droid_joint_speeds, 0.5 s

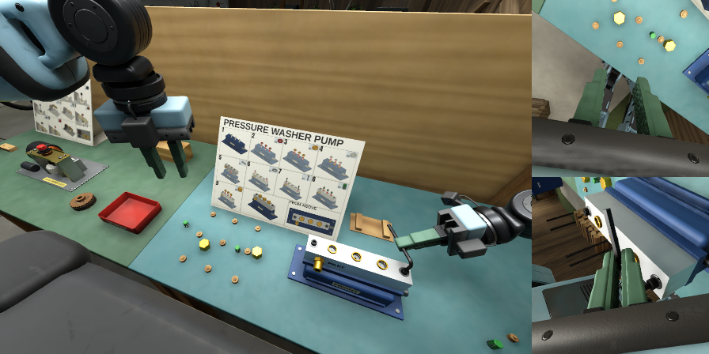R joints 85 53 -73 92 135 -74 5, 452 -172 157, -29 82 -50, 20 -46 -87, 5. L joints 148 62 -103 125 117 -98 87, 351 277 314, 0 0 -100, 42 -91 0, 28. Torso joints 463. Base. Camera 156 28 546, 69 25 -68, 34 -94 0

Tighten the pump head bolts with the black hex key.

[-0.11, 0.25, 0.04, 0.30, -0.07, 0.47, 0.26, 1.00, 0.00, 0.00, 0.00, 0.00, 0.00, 0.00, 0.00, 0.74, 0.000, 0.000, 0.000, 0.000]
